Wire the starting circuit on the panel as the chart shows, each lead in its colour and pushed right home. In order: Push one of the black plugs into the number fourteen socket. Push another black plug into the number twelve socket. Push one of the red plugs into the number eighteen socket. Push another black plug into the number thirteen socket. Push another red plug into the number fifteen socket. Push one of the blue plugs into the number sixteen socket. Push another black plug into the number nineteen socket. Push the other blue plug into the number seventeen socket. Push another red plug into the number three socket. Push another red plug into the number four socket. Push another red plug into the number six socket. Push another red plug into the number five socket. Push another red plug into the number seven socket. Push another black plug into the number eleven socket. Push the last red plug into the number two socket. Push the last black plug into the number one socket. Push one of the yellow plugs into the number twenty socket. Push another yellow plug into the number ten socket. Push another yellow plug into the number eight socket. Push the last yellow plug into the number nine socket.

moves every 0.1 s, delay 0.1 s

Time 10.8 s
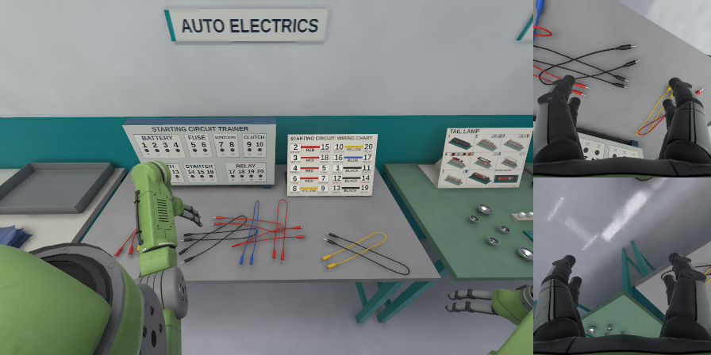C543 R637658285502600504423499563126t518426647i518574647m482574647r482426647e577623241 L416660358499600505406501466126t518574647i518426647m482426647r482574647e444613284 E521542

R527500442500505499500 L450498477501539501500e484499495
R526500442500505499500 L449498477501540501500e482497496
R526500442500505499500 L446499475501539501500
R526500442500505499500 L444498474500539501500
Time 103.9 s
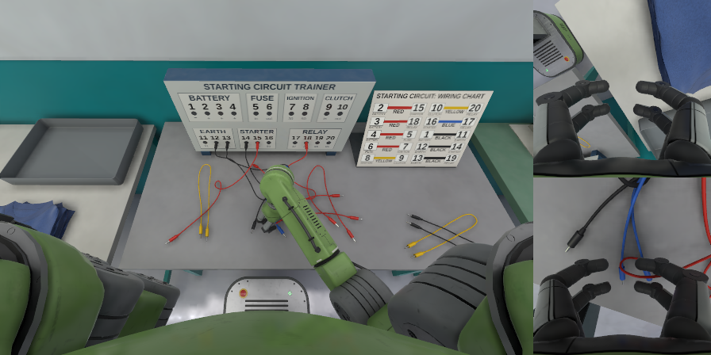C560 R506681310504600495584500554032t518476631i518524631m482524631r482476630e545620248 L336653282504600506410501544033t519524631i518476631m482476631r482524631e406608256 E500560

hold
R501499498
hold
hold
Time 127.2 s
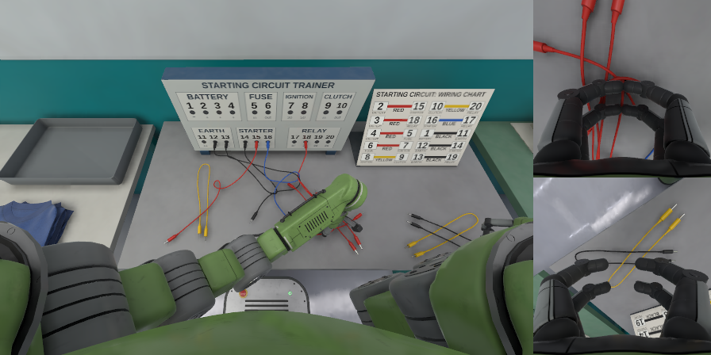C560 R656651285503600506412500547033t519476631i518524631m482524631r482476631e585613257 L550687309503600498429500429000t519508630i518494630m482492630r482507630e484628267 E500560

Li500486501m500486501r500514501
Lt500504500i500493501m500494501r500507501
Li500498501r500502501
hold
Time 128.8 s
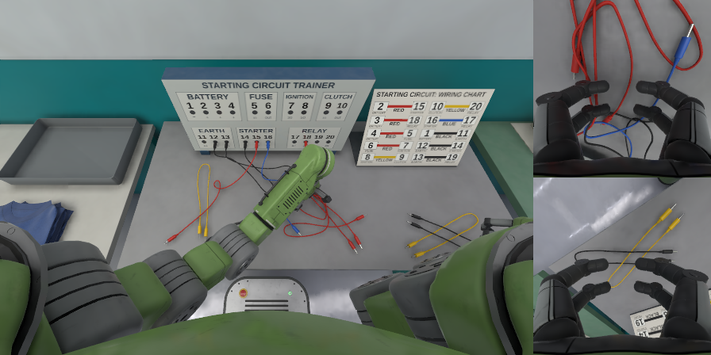C560 R656651285503600506412500547033t519476631i518524631m482524631r482476631e585613257 L525679332497600503430500429033t519525631i518476631m482476631r482524631e476628273 E500560

L488499510502499501500
hold
hold
hold
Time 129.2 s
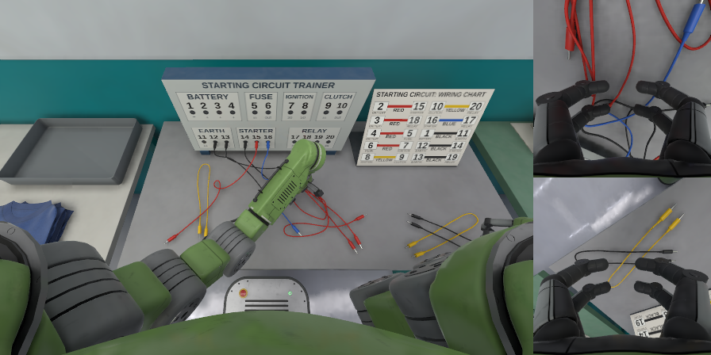C560 R656651285503600506412500547033t519476631i518524631m482524631r482476631e585613257 L521679336496600505430501428033t519525631i518476631m482476631r482524631e474628275 E500560

hold
hold
hold
hold
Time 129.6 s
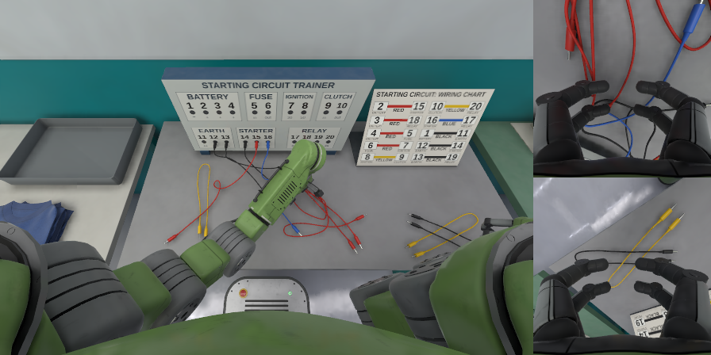C560 R656651285503600506412500547033t519476631i518524631m482524631r482476631e585613257 L521679336496600505430501428033t519525631i518476631m482476631r482524631e474628274 E500560

hold
hold
hold
hold
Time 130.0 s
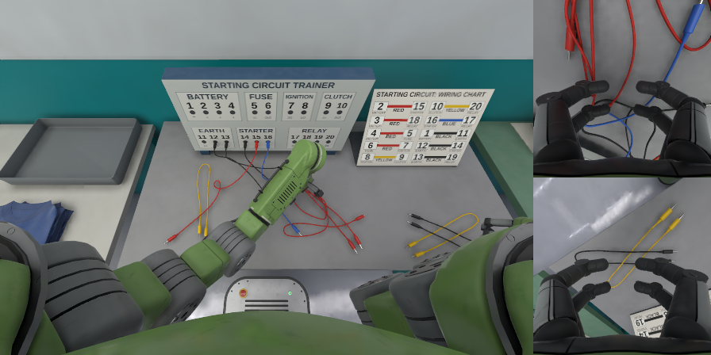C560 R656651285503600506412500547033t519476631i518524631m482524631r482476631e585613257 L521679336496600505430501428033t519525631i518476631m482476631r482524631e474628275 E500560

hold
hold
hold
hold
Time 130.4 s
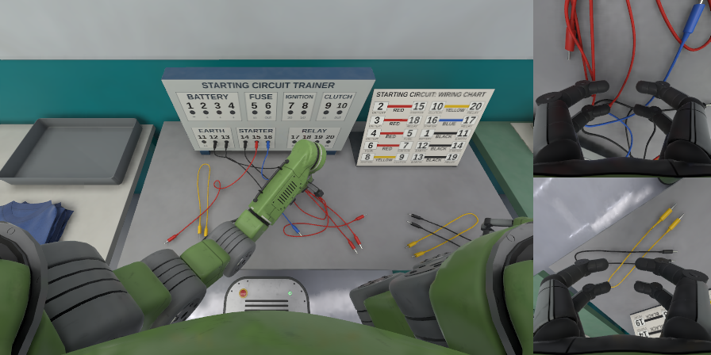C560 R656651285503600506412500547033t519476631i518524631m482524631r482476631e585613257 L521679336496600505430501428033t519525631i518476631m482476631r482524631e474628274 E500560

hold
hold
hold
hold
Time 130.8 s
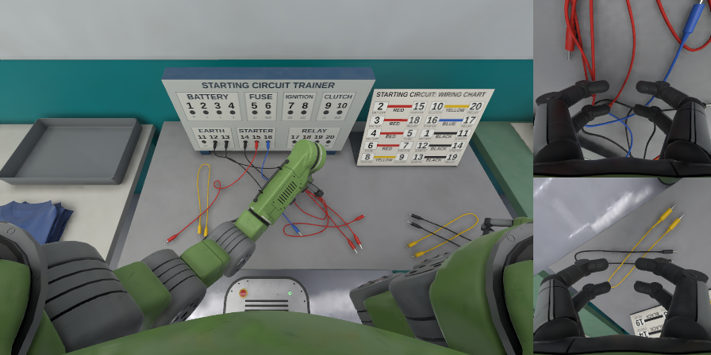C560 R656651285503600506412500547033t519476631i518524631m482524631r482476631e585613257 L521679336496600505430501428033t519525631i518476631m482476631r482524631e474628274 E500560

hold
hold
hold
hold
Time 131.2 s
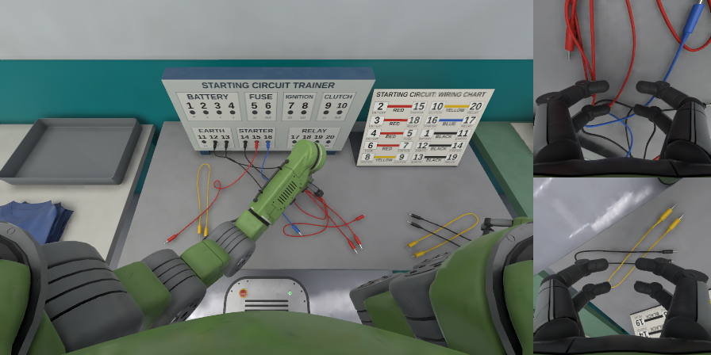C560 R656651285503600506412500547033t519476631i518524631m482524631r482476631e585613257 L521679336496600505430501428033t519525631i518476631m482476631r482524631e474628274 E500560

hold
hold
hold
hold
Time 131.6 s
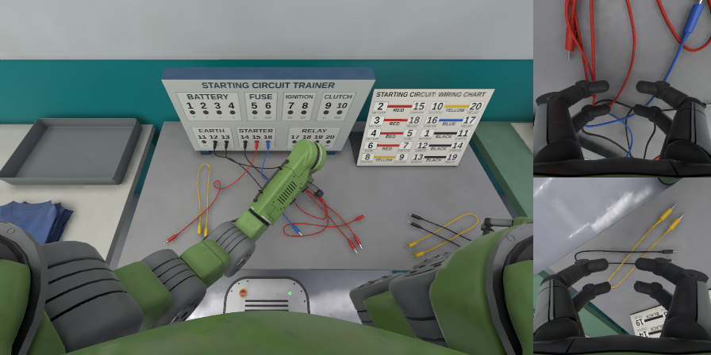C560 R656651285503600506412500547033t519476631i518524631m482524631r482476631e585613257 L521679336496600505430501428033t519525631i518476631m482476631r482524631e474628274 E500560

hold
hold
hold
hold
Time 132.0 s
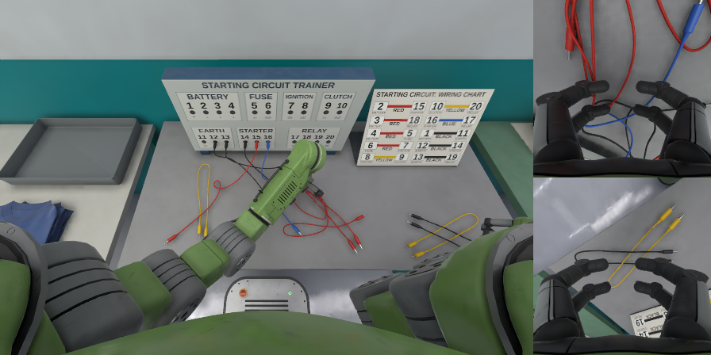C560 R656651285503600506412500547033t519476631i518524631m482524631r482476631e585613257 L521679336496600505430501428033t519525631i518476631m482476631r482524631e474628274 E500560

hold
hold
hold
hold
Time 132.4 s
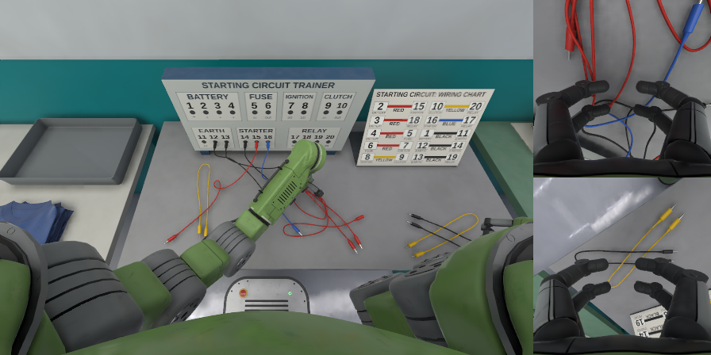C560 R656651285503600506412500547033t519476631i518524631m482524631r482476631e585613257 L521679336496600505430501428033t519525631i518476631m482476631r482524631e474628274 E500560

hold
hold
hold
hold
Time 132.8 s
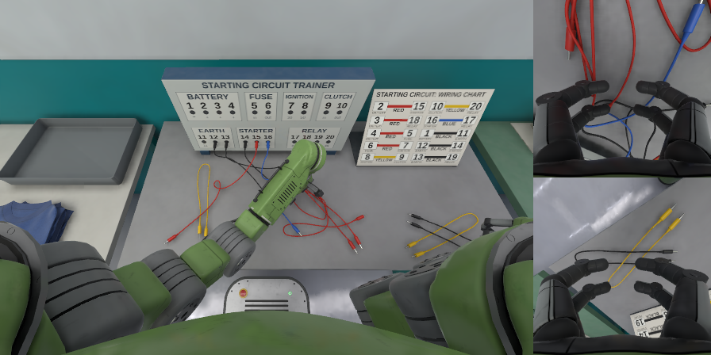C560 R656651285503600506412500547033t519476631i518524631m482524631r482476631e585613257 L521679336496600505430501428033t519525631i518476631m482476631r482524631e474628274 E500560

hold
hold
hold
hold
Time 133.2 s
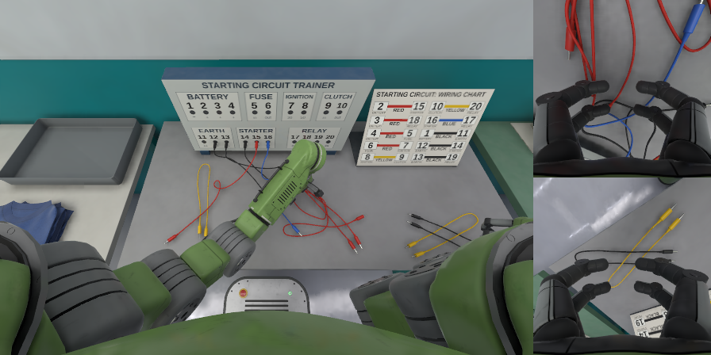C560 R656651285503600506412500547033t519476631i518524631m482524631r482476631e585613257 L521679336496600505430501428033t519525631i518476631m482476631r482524631e474628274 E500560

hold
hold
hold
hold
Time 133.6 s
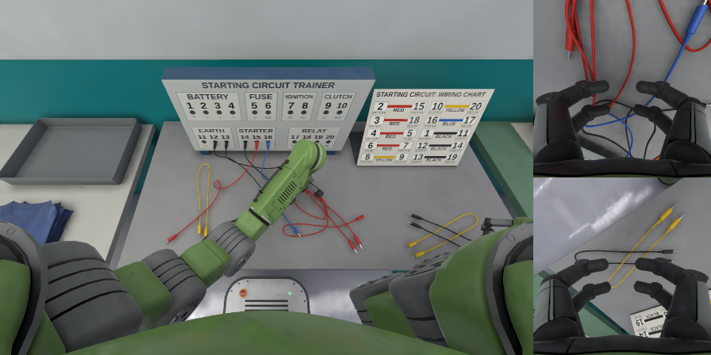C560 R656651285503600506412500547033t519476631i518524631m482524631r482476631e585613257 L521679336496600505430501428033t519525631i518476631m482476631r482524631e474628274 E500560

hold
hold
hold
hold
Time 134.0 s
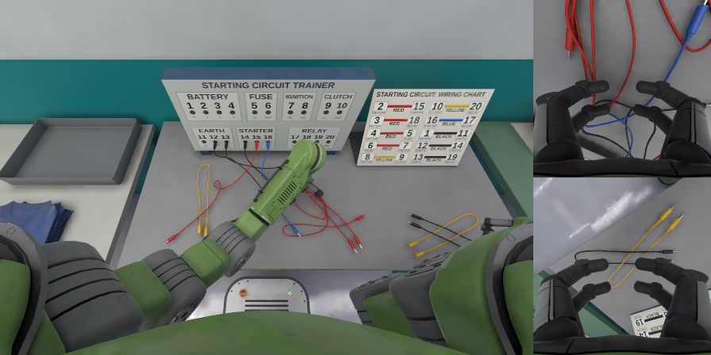C560 R656651285503600506412500547033t519476631i518524631m482524631r482476631e585613257 L521679336496600505430501428033t519525631i518476631m482476631r482524631e474628274 E500560

hold
hold
hold
hold
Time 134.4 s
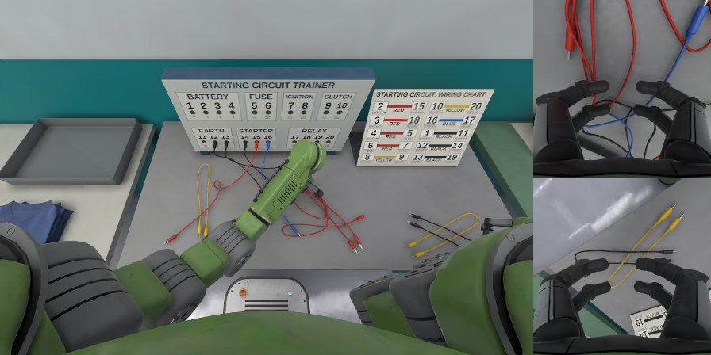C560 R656651285503600506412500547033t519476631i518524631m482524631r482476631e585613257 L521679336496600505430501428033t519525631i518476631m482476631r482524631e474628274 E500560

hold
hold
hold
L497508501497511498500t500493500i500505500m500505500r500495500
L495516502495522497500
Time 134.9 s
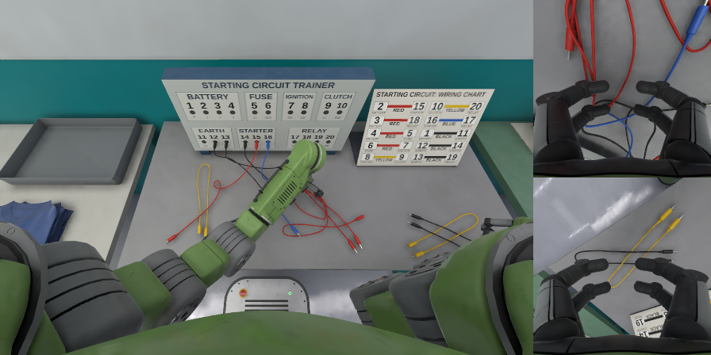C560 R656651285503600506412500547033t519476631i518524631m482524631r482476631e585613257 L521679336496600505430501428033t519525631i518476631m482476631r482524631e474628274 E500560

R499499499 L494520503494527496500i500505500m500505500r500495500
L495519502495525496500t500500499i500503499m500503499r500497499
L496516501497516497500t500495497i500511495m500511495r500489495
L498513499t500499500i500504500m500504500r500496500
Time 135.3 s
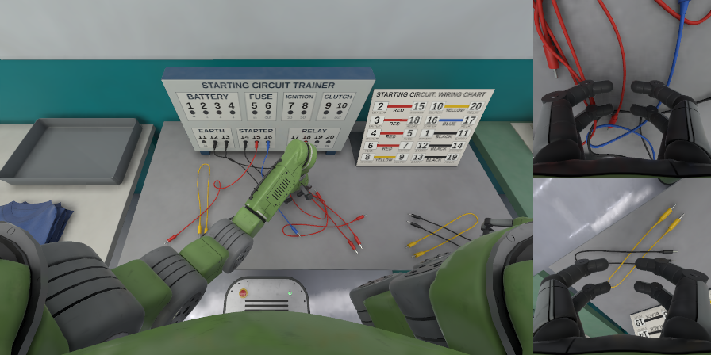C560 R656651285503600506412500547033t519476631i518524631m482524631r482476631e585613257 L520687337501600498411500455021t519518631i518481631m482481630r482519631e473629277 E500560

L499510499t500498501i500502501r500498501
L499507499t500501501i500500501m500500501r500500501
Lt500493497i500511495m500511495r500489495
Lt500497500i500504501m500504501r500496501
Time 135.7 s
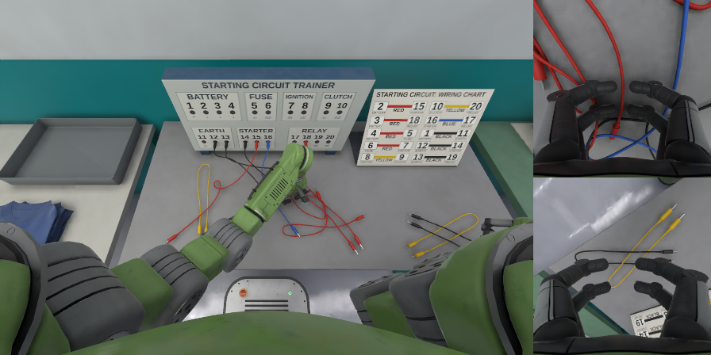C560 R657651285503600506412500547033t519476631i518524631m482524631r482476631e585613257 L519691338502600497408501460014t519516630i518486630m482486630r482514630e472629277 E500560

Lt500496501i500503502r500497502
L499501499t500498502i500501503m500502503r500499503
Lt500497501i500504501m500503502r500497502
Lt500496500i500505500m500504501r500496501
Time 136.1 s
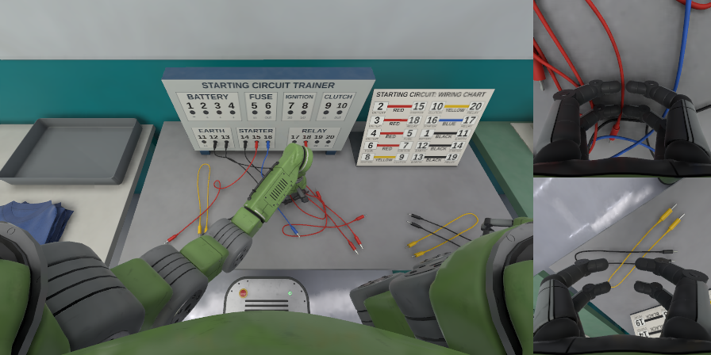C560 R657652285503600506412500547033t519476631i518524631m482524631r482476631e586613257 L519691338502600498409501460004t519511630i518491630m482491629r482508629e472629277 E500560

Lt500495500i500505500m500504501r500496501
Lt500495500i500505500m500505500r500495500
Lt499495500i500506500m500501500r500499500
Lt499493495i500511493m500510494r500490494
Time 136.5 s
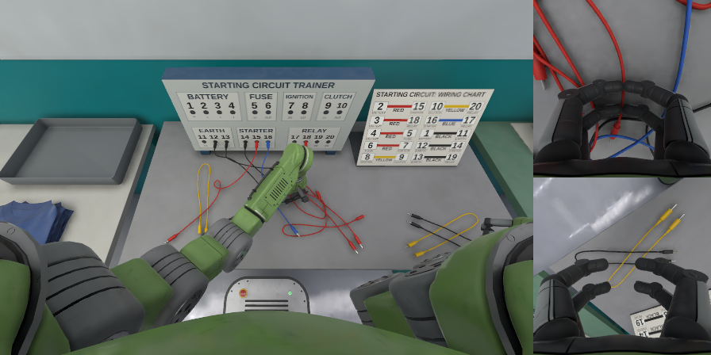C560 R657652286503600506412500547033t519476631i518524631m482524631r482476631e586614257 L520691338502600498409501460000t519508632i518494632m482493631r482508631e473629277 E500560

Lt500486489i500521483m500520485r500480485
L498503498t500480483i500528473m500528476r500472476
L500498495i500528474
L502495490i500528475r500473478
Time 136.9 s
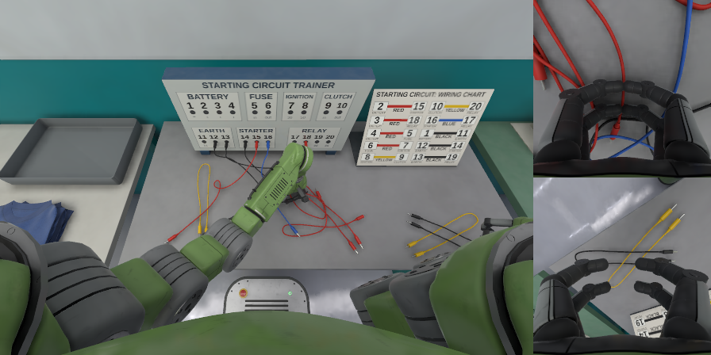C560 R657652286503600506412500547033t519476631i518524631m482524631r482476631e586614257 L520691338502600497409501460000t519507631i518495632m482494631r482507630e472629277 E500560

L506494482500499500500
L510495475500498500500
L513497469500498500500
L515499467500497500500
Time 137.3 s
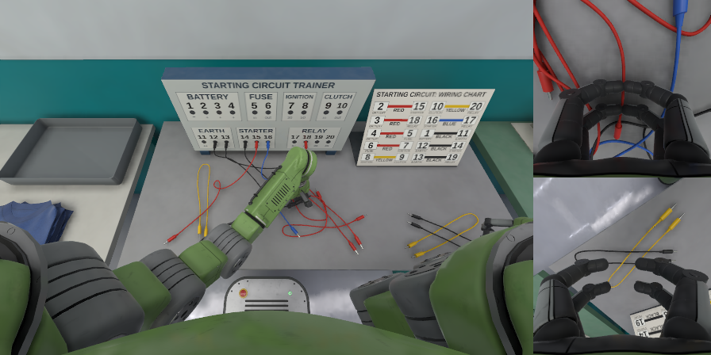C560 R657651285503600506412500547033t519476631i518524631m482524631r482476631e586613257 L522689331502600497409501458000t519507632i518495632m482494630r482507630e472630273 E500560

L515500467500497500500
L514500469499497500500
L511503475
L507506482m500527478
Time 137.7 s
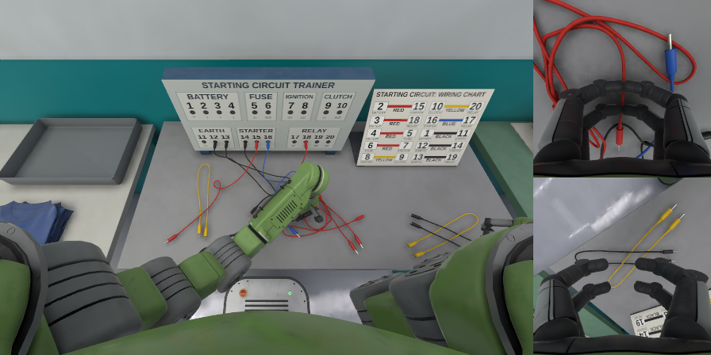C560 R657651285503600506412500547033t519476631i518524631m482524631r482476631e585613257 L528689319502600497411500455000t519507632i518495632m482494630r482507630e472633266 E500560

L503505490500499499500t500487488i500519483m500519485r500481485
Lt500501496i500501494m500501496r500499496
Lt500512500i500487499m500488500r500512500
Lt500513501i500484500m500486500r500514500
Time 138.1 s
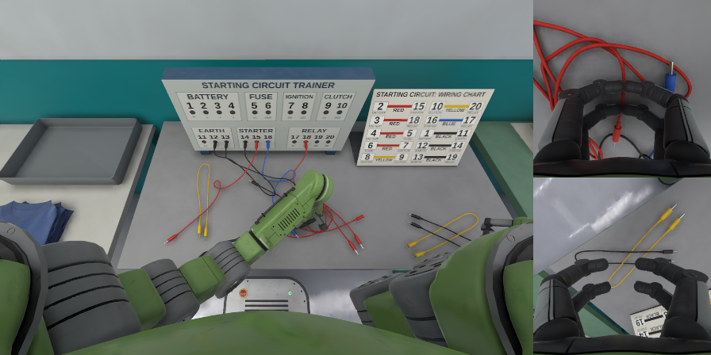C560 R656651285503600506412500547033t519476631i518524631m482524631r482476631e585613257 L531691314502600497411501454000t519508631i518495631m482493630r482507630e472634264 E500560

Lt500511502i500485502m500486502r500514502
Lt500504500i500493501m500493501r500506501
Lm500498500
Lm500501500
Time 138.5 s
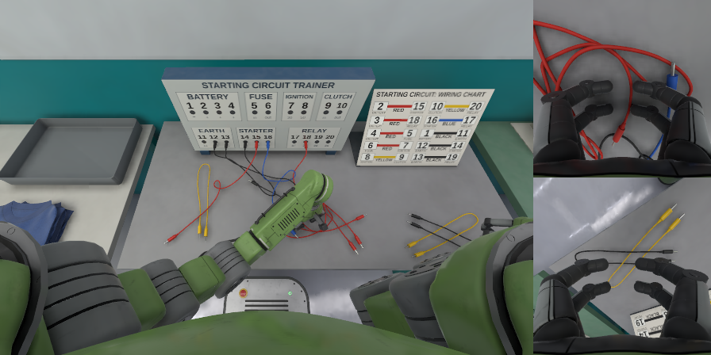C560 R656652285503600506412500547033t519476631i518524631m482524631r482476631e585613257 L531691314502600497411501454025t519520631i518480631m482479631r482520630e472634264 E500560

Lm500501500
Lt500499500
hold
hold
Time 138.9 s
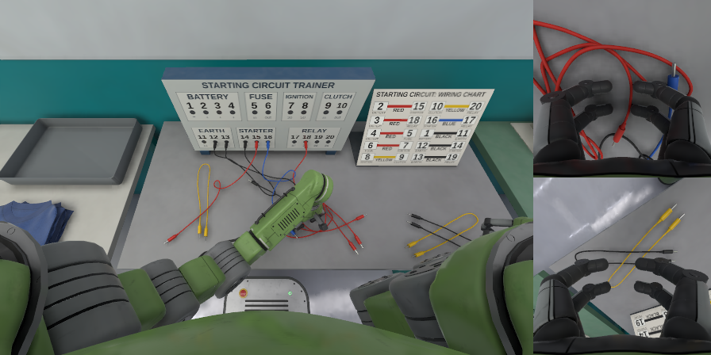C560 R656651285503600506412500547033t519476631i518524631m482524631r482476631e585613257 L531691314502600497411501454025t519520631i518480631m482480630r482520630e472634264 E500560

hold
L499498499
L499490498500500501500
L499481500501500501500t500503500i500497500m500497500r500503501
L496476507503501502500t500505500i500496500m500495500r500504500
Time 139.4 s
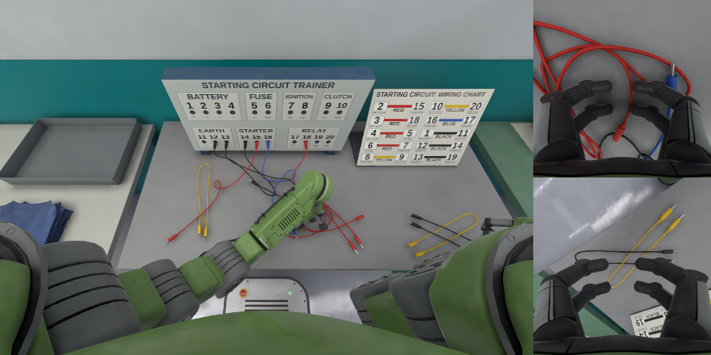C560 R656651285503600506412500547033t519476631i518524631m482524631r482476631e585613257 L530690314502600497411500453024t519520631i518480631m482480631r482520631e472633264 E500560

L491476515505501502500m500496500
L488482522505501503500
L487490524505501503500
L489494520
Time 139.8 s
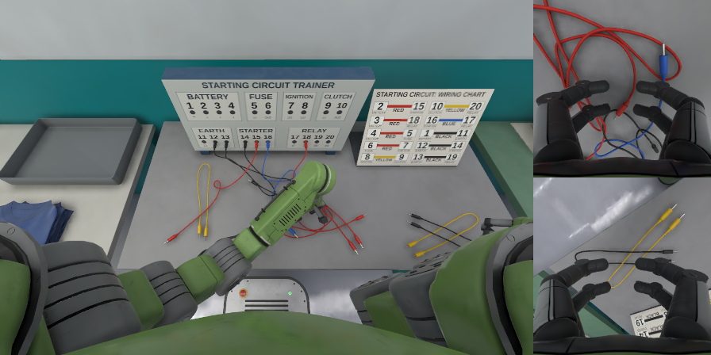C560 R656651285503600506412500547033t519476631i518524631m482524631r482476631e585613257 L528681320499600503411501455032t519524631i518476631m482476631r482524631e472632266 E500560

L493496513502500501500
L496498506
L498499501501500500500
hold
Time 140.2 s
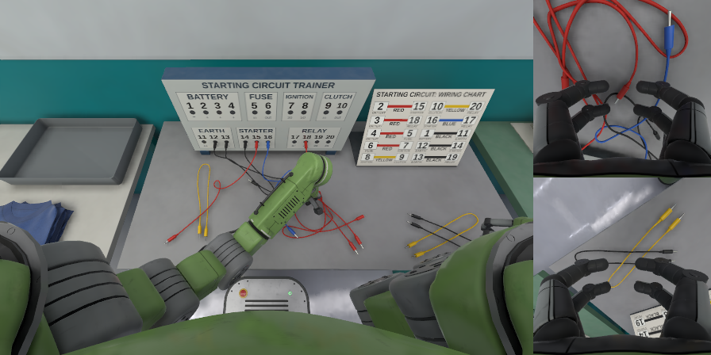C560 R656652285503600506412500547033t519476631i518524631m482524631r482476631e585613257 L525679326497600506411500455033t519525631i518476631m482476631r482524631e473631268 E500560

hold
hold
hold
hold
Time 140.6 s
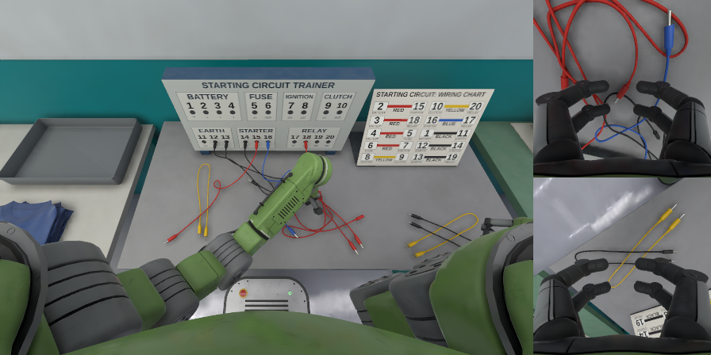C560 R656651285503600506412500547033t519476631i518524631m482524631r482476631e585613257 L525679326497600506411500455033t519525631i518476631m482476631r482524631e473631268 E500560

hold
hold
hold
hold
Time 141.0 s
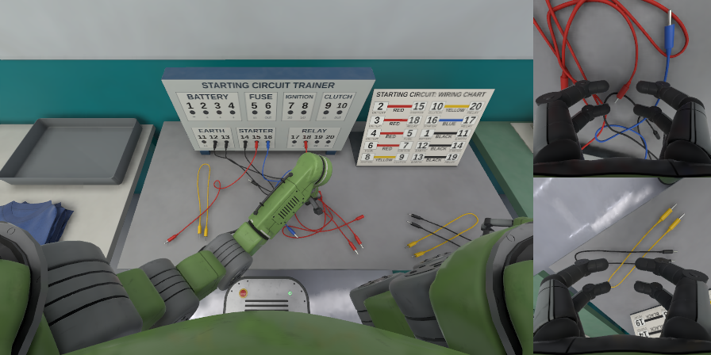C560 R656652285503600506412500547033t519476631i518524631m482524631r482476631e585613257 L525679326497600506411500455033t519525631i518476631m482476631r482524631e473631268 E500560

hold
hold
hold
hold
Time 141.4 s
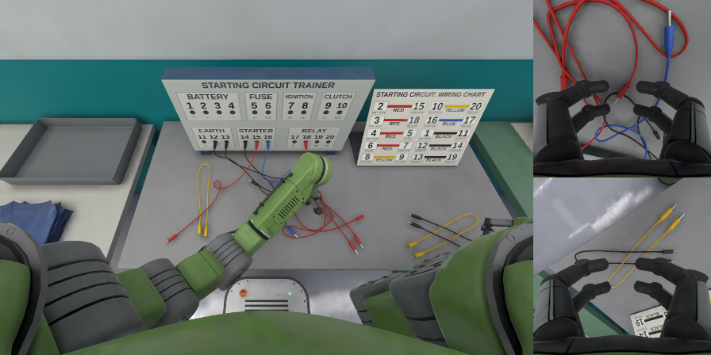C560 R656651285503600506412500547033t519476631i518524631m482524631r482476631e585613257 L525679326497600506411500455033t519525631i518476631m482476631r482524631e473631268 E500560

hold
hold
hold
hold
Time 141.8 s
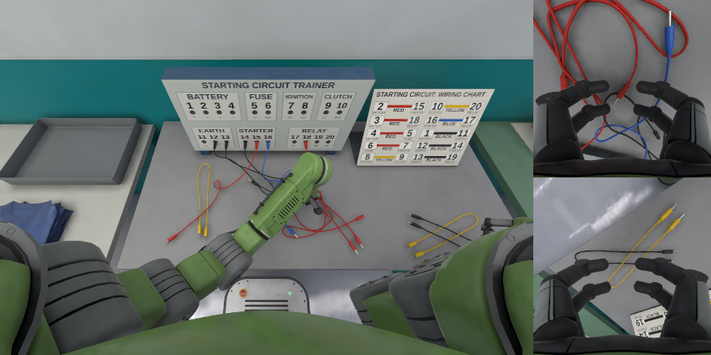C560 R656651285503600506412500547033t519476631i518524631m482524631r482476631e585613257 L525679326497600506411500455033t519525631i518476631m482476631r482524631e473631268 E500560

hold
hold
hold
hold
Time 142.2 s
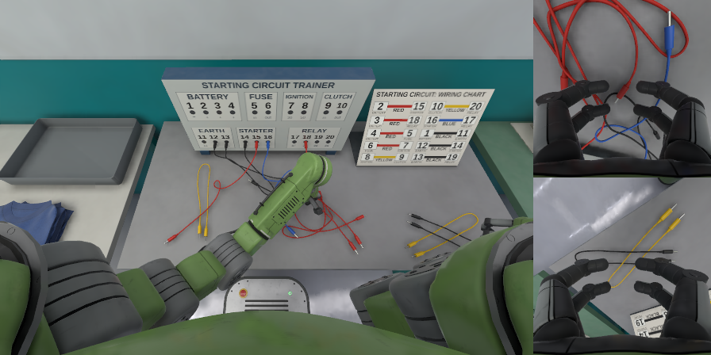C560 R656651285503600506412500547033t519476631i518524631m482524631r482476631e585613257 L525679326497600506411500455033t519525631i518476631m482476631r482524631e473631268 E500560

hold
hold
hold
hold
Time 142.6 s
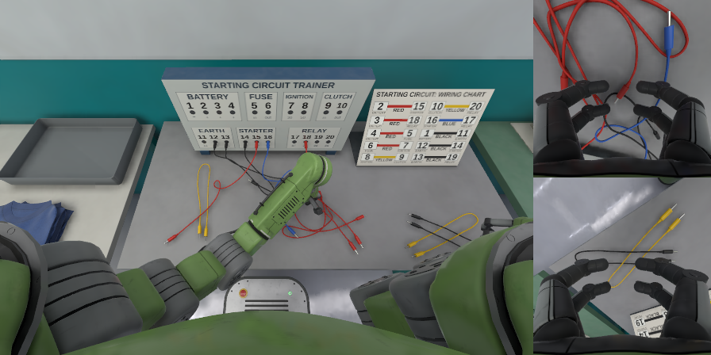C560 R656651285503600506412500547033t519476631i518524631m482524631r482476631e585613257 L525679326497600506411500455033t519525631i518476631m482476631r482524631e473631268 E500560

hold
hold
hold
hold
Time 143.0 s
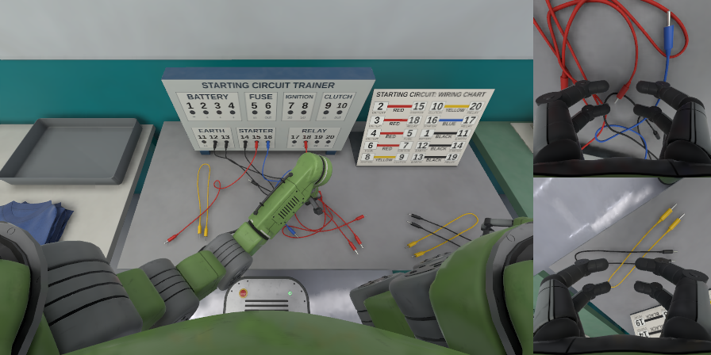C560 R656651285503600506412500547033t519476631i518524631m482524631r482476631e585613257 L525679326497600506411500455033t519525631i518476631m482476631r482524631e473631268 E500560

hold
hold
hold
hold
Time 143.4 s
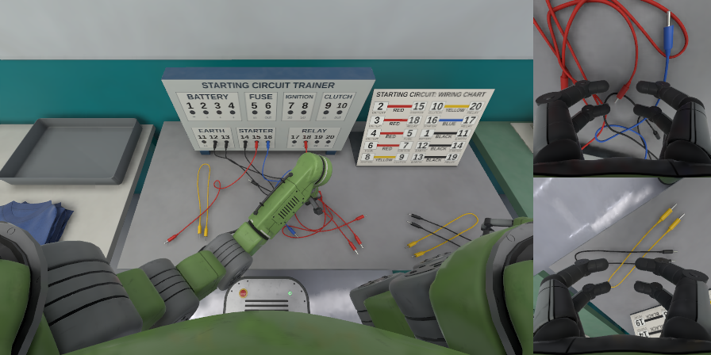C560 R656652285503600506412500547033t519476631i518524631m482524631r482476631e585613257 L525679326497600506411500455033t519525631i518476631m482476631r482524631e473631268 E500560

hold
hold
hold
hold
